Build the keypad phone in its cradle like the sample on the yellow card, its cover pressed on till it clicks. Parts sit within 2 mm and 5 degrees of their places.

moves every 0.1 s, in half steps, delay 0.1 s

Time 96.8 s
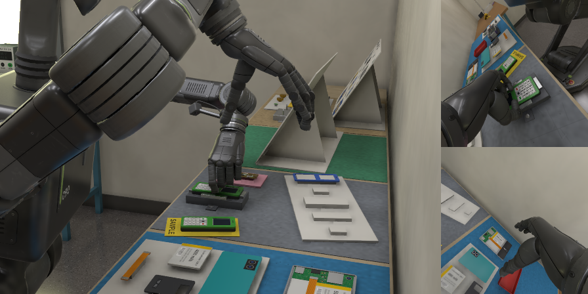C518 R518552449500600500600500494096t515488623i521606624m504606625r487607622l472604602e478523375 L502619539501600498526501597012t517471603i517432605m506456568r490460561l479460555e450572607

L497468493t497515511i498487510m500500505r500501503l501502503
L497448495t498518509i498483509m500500506r500501503
L493426497t499514506i499487505r500500502l501501503
L488410500i499494502r500500502e502478500
L483402503
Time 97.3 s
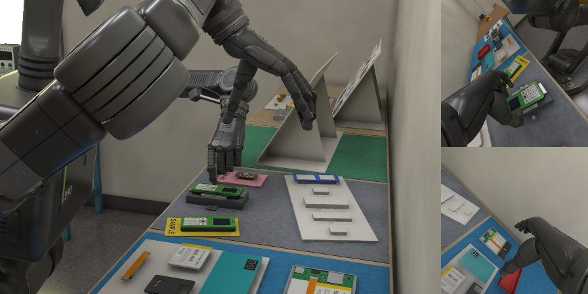C518 R519552449500600500600500494096t515488623i521606624m504606625r487607622l472604602e478523375 L501608538500600499526501596038t515489615i516416616m506457574r490460564l479462558e451571607

L479408504r500499501l500499501
L477420504r500499501
L479434504i500501500
L483450503
L487466502
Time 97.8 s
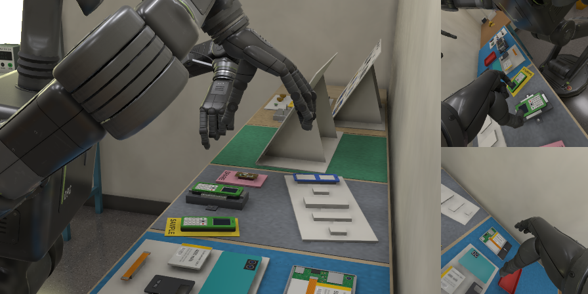C518 R519552449500600500600500494096t515488623i521606624m504606625r487607622l472604602e478523375 L497589540500600499526501596040t515490616i515415617m506456574r490460566l479461560e450567607

L492482499
hold
hold
hold
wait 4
L503518496t500496493i500504493
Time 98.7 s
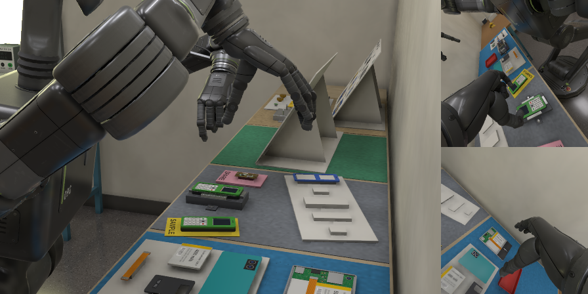C518 R519552449500600500600500494096t515488623i521606624m504606625r487607622l472604602e478523375 L496586540500600499526501596040t515490616i515416617m506456574r490460566l479461560e451566607

L511542494t500497500i500503500m500500499r500500499l500500499
L518568493t500499498i500501498m499500500r500501500l500501500
L522582492t500499500i500501500m500500499l500501500
L520588493t500497498i501504497m500500498r500500498l500500499
L516584493t500499498i500500499m501500500r500499500l500499500
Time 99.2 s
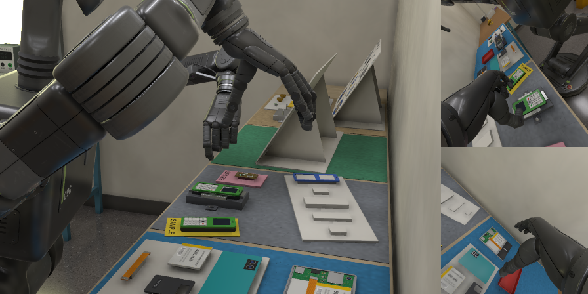C518 R519552449500600500600500494096t515488623i521606624m504606625r487607622l472604602e478523375 L500600539499600499527501596035t515487613i515420613m506456574r490460566l479462560e451568607

L509570496t500498500i500501500m500500499r500499499l500499499
L505556497t500501497i500499497m500500502r500500501l501500501
L500540498t500500501i500501499m500500501l501500500
L498524498t500499500i500502499m500500498r500500498l501500498
L498510498t501500500i500500499m500500501r500500501l500500501
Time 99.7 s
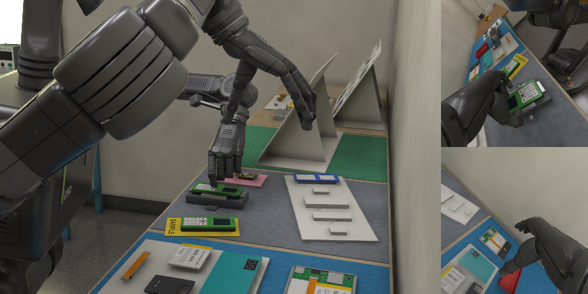C518 R519552449500600500600500494096t515488623i521606624m504606625r487607622l472604602e478523375 L502615538500600499527501596033t515486611i515421611m506457574r490460566l479461559e451571607

Lt500498499i500502499m500500498r500500499l500500499
Lm500500497r500499498l500500498
Lt500501498i500498499m500500501r500500501l500500501
hold
Lr500500502l500500502
